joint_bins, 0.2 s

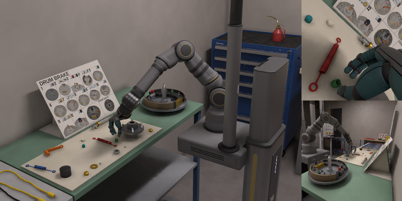R joints -21 35 38 102 -72 56 110, 419 317 912, 0 0 -100, 98 -20 0, 24, tips 12 21 104, 20 57 106, 5 57 105. Torso joints 547. Base. Camera -597 1422 1689, 55 -74 -38, -81 -58 -3

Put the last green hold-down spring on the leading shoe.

125 133 124 129 123 125 134 76 128 128 128 128 128 128 128 128 128 128 128 128 128
